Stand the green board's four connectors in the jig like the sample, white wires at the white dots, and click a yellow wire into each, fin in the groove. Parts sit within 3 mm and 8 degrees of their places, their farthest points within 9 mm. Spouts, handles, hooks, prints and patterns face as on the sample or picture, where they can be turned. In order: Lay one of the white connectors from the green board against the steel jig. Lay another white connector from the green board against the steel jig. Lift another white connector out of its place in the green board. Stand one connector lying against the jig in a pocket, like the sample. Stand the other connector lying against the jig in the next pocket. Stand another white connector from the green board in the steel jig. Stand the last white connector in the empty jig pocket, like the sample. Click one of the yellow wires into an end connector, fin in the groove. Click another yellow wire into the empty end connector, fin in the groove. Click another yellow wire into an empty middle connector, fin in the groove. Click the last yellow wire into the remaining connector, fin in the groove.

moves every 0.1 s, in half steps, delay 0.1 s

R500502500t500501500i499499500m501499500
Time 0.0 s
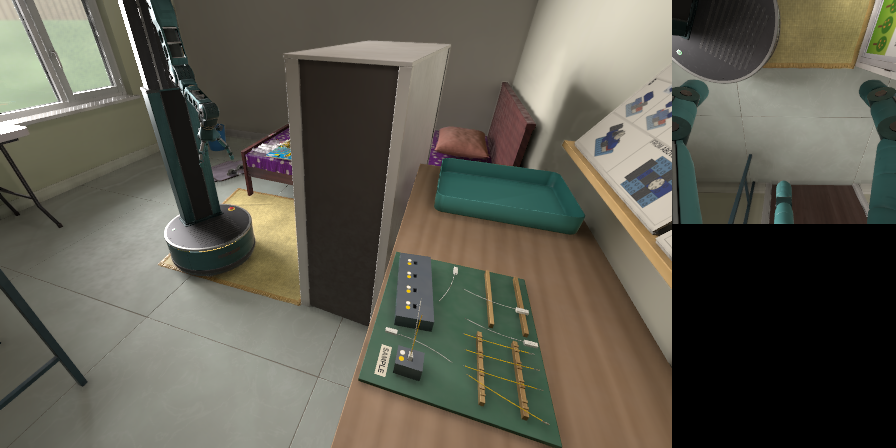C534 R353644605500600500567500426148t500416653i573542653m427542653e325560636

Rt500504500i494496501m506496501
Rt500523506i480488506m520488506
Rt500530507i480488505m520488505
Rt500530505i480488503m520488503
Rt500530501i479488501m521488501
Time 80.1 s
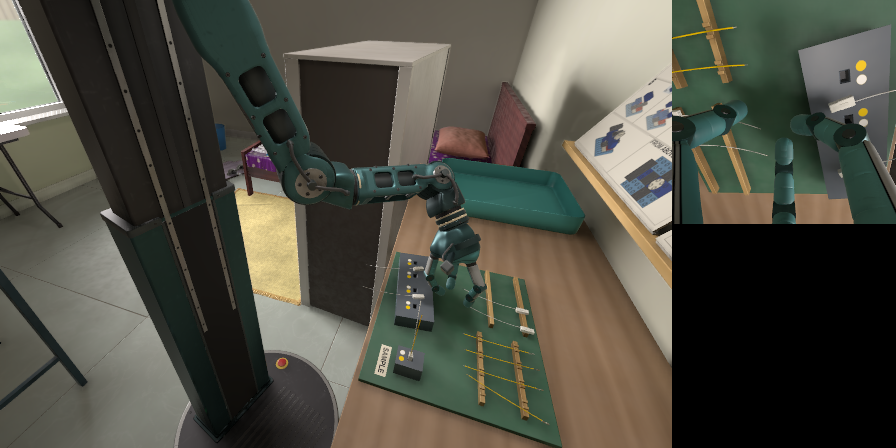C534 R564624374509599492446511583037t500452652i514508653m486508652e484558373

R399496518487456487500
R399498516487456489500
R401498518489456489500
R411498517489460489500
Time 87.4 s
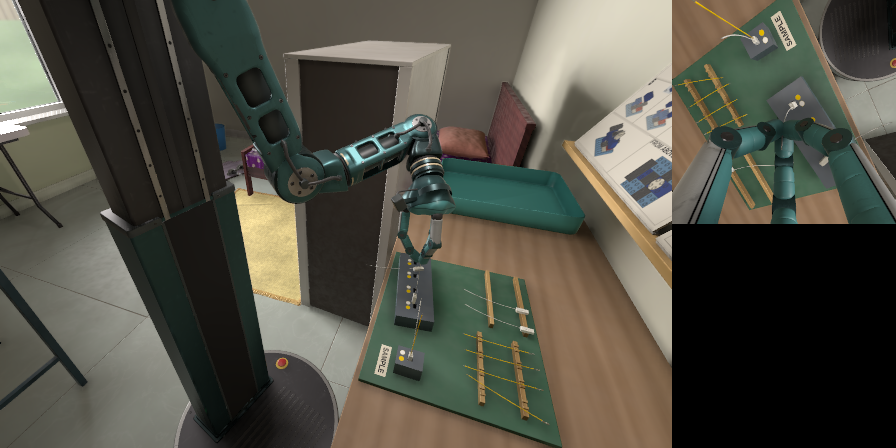C534 R545599372499595470479529593000t500492652i505503651m495503651e483558377

hold
hold
R507504510492498506500i493495496m507495496
R513510515487496511500
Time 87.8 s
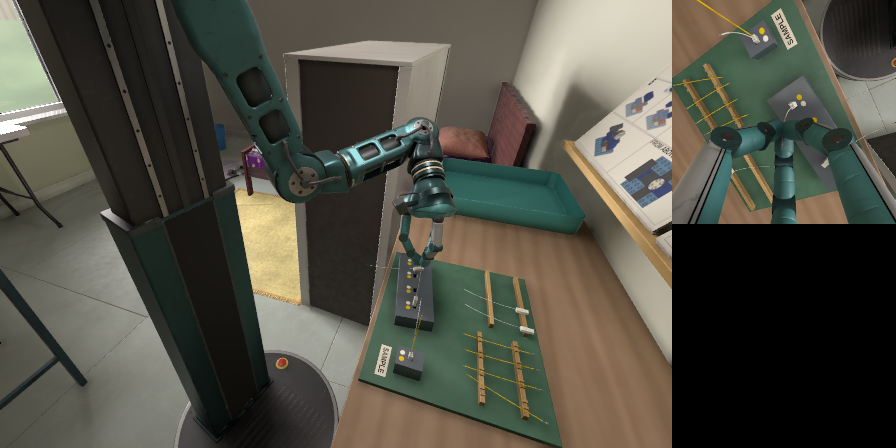C534 R545601372498595469479530593000t500492652i505503651m495503651e483557377

R513510513490496507500
R506510506496498502500i493495495m507494495
R500506500i493495495m507494495
Ri493495495m507494495
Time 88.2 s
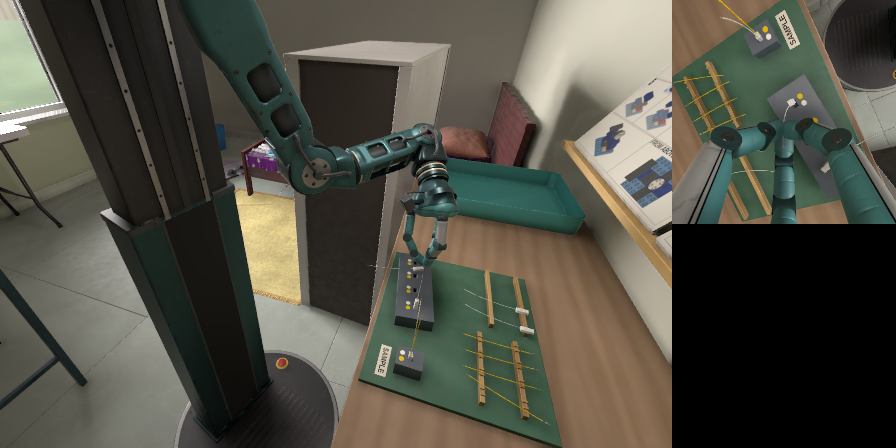C534 R548603374495593463476535591000t500492652i505503651m495503652e488555381

Ri493495496m507494496
Ri493495496m507494496
Ri493495496m507494496
R500500504i493495495m507494495
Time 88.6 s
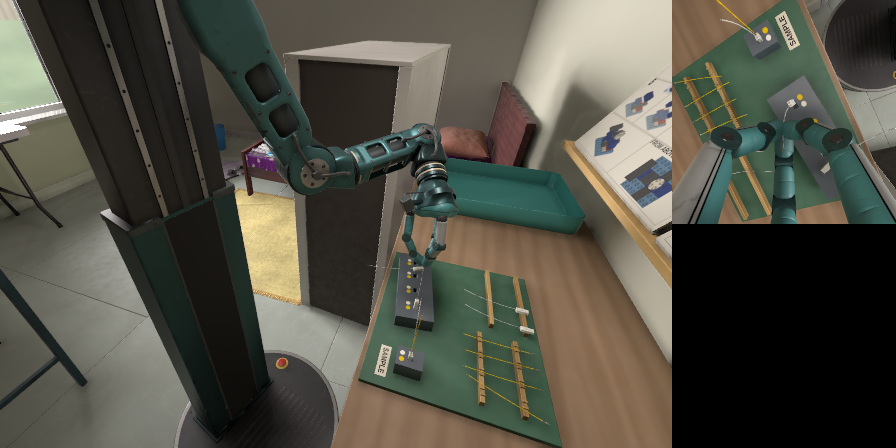C534 R547603374495593463476534591000t500492652i505503651m495503652e488555381

R498498506i493494495m507494495
R498500504i493494495m507494495
Ri493494495m507494495
R500504500i493494495m507494495
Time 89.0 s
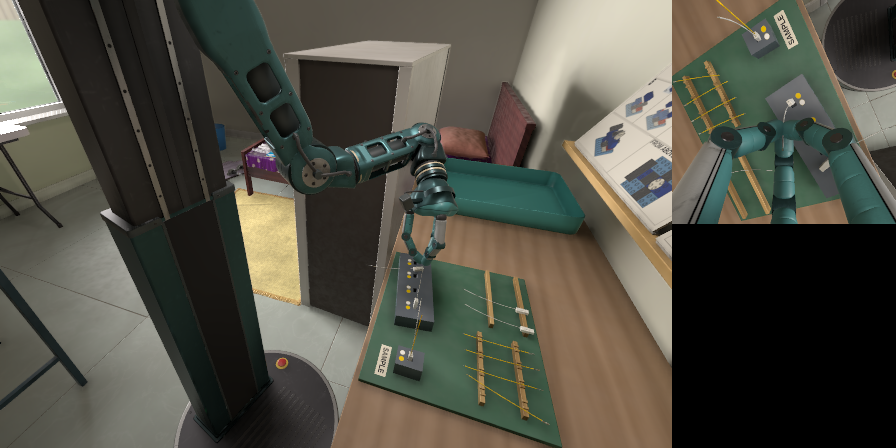C534 R547603375495593463476534591000t500492652i505503651m495503652e488555381

R502506500i493494495m507494495
Ri493494496m507494496
R500504500i493495496m506494496
Ri493494496m506494496
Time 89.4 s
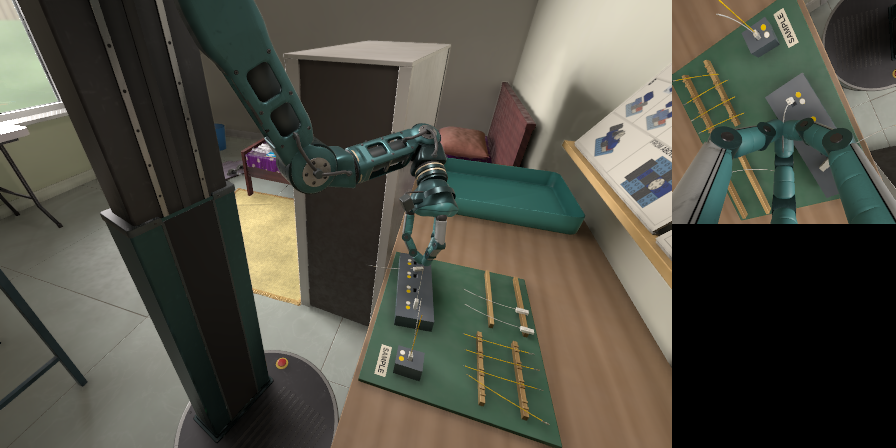C534 R547603375495593463476534591000t500492652i505503651m495503652e488555381

Ri493494495m507494495
Ri493494495m507494495
R498500498i493494495m507494495
R498498500i494494496m506494496
R500498502i494494496m507494496
R500498504i494494495m507494495
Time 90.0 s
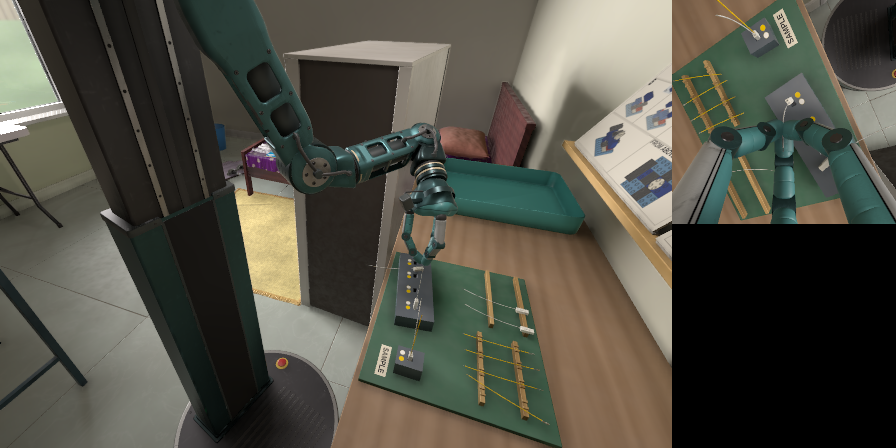C534 R547603375495593463476534591000t500492652i505503651m495503652e488555381

R500500504i493494496m507493495
R500502502i494494496m507493495
R502506500i494494496m507493495
R502506498i493494495m507493495
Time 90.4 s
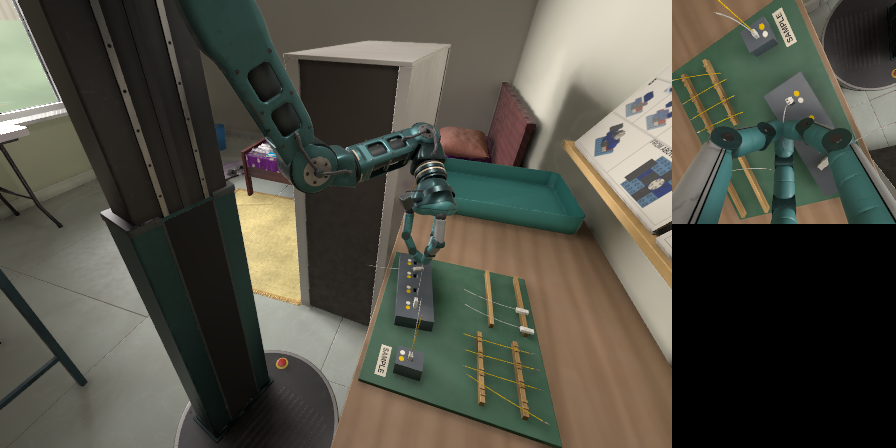C534 R547603376495593463476534591000t500492652i505503652m495503652e488555381

R500506498i493494495m507493495
Ri493494495m506494495
R500504498i494494496m506494495
Ri494494496m506494496
Ri494494496m507493496
R500500500i494494496m507493496
R498496500i494494496m507493495
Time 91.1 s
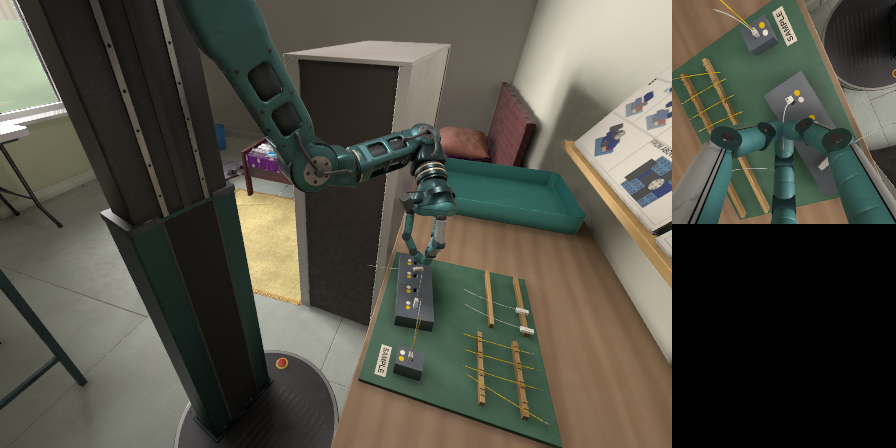C534 R548603376495593463476534591000t500492652i505503651m495503652e488555382

R494496496504500496500i494494496m507493495
R492496494508500492500i494494496m507493495
R494498494i494494496m507493495
R498502498i494494496m507493495
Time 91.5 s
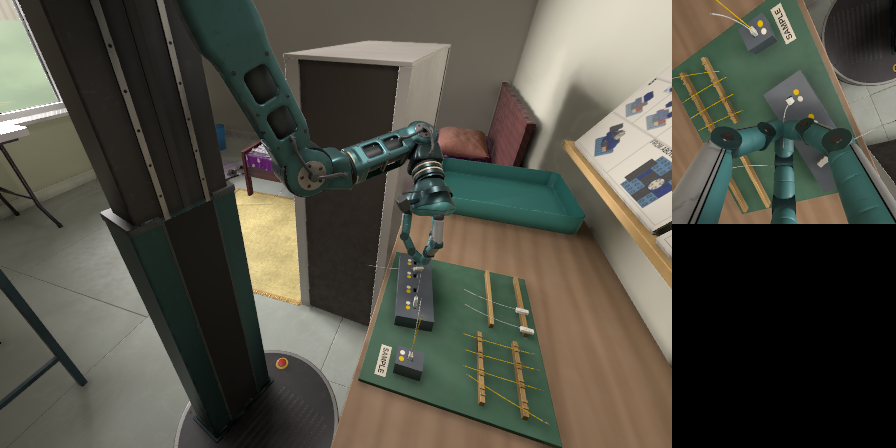C534 R547603376498594467477532592000t500492652i505503652m495503652e486556380

R500506500i494494496m507493495
R502506500i494494496m507493495
R502504500i493494496m507493495
Ri493494495m507493495
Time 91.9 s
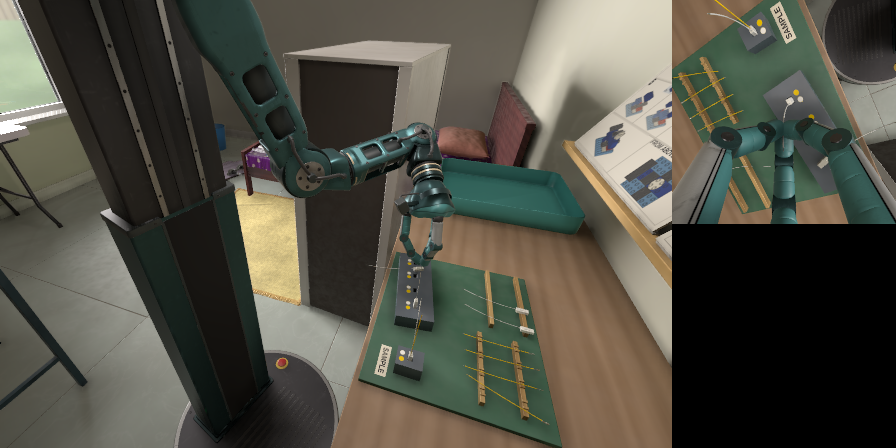C534 R547604375498594466477532592000t500492652i505503652m495503652e485556380

Ri493494495m507493495
Ri494494495m507493495
Ri494494496m507493495
Ri494494496m507493495
R500502500i494494496m507493495
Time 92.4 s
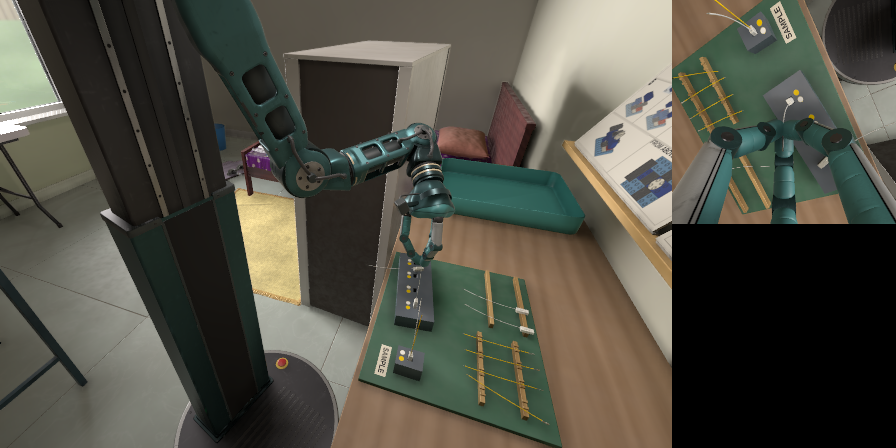C534 R547604375498594466477532592000t500492652i505503652m495503652e485556380

R500506500i494494496m507493495
R498508500i494494495m507493494
R500508500i494494495m507493494
R500508500i494494495m506493495
